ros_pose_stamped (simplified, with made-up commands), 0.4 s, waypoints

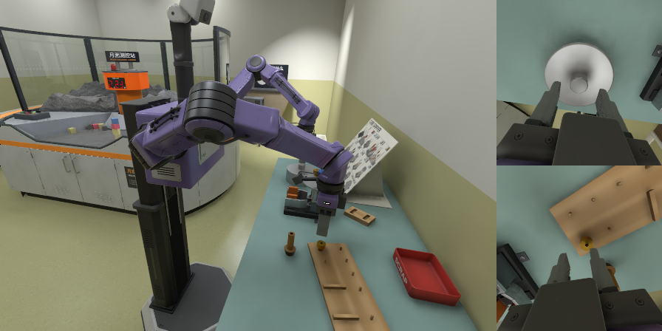R 546 -187 80, 0 0 -100, -10 -99 0, 34. L 469 261 116, 0 0 -100, 0 -100 0, 57. Base. Camera 466 -782 507, -22 89 -40, 97 24 2
right_pose: {position: {x: 0.5459, y: -0.1873, z: 0.0798}, orientation: {x: -0.999, y: 0.051, z: -0.002, w: 0.001}}
right_gripper: {position: 0.0340}
left_pose: {position: {x: 0.4691, y: 0.2609, z: 0.1160}, orientation: {x: -1.000, y: 0.000, z: 0.000, w: 0.000}}
left_gripper: {position: 0.0574}
base: {forward: 0.0000, left: 0.0000, turn_left: 0.000}

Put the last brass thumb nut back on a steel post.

right_pose: {position: {x: 0.5474, y: -0.2022, z: 0.0666}, orientation: {x: -1.000, y: -0.001, z: 0.000, w: 0.002}}
left_pose: {position: {x: 0.4691, y: 0.2610, z: 0.1159}, orientation: {x: -1.000, y: 0.000, z: 0.000, w: 0.001}}
